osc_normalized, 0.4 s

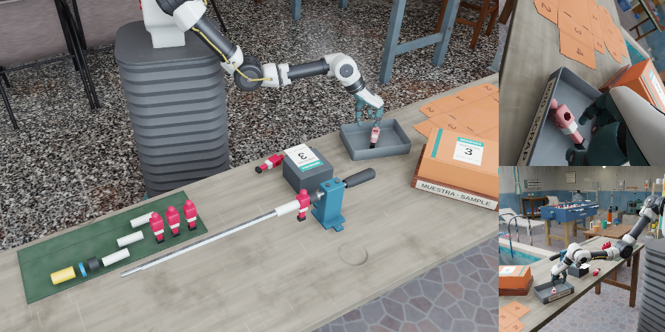R 608 -362 76, -7 -19 -98, 97 -22 -2, 22, tips 15 21 124, 15 73 125, 7 43 73, -10 41 65, -21 39 59. Base. Camera 23 -1589 1060, 10 74 -67, 99 -16 -2

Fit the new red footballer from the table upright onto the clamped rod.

[-0.246, -0.032, 0.028, 0.041, 0.036, 0.448, 0.55, 0.000, 0.000, 0.000, 0.000, 0.000, 0.000, 0.000, 0.000, 0.000, 0.000, -0.006, 0.001, 0.000, 0.000, 0.000, 0.000, 0.000, 0.000]
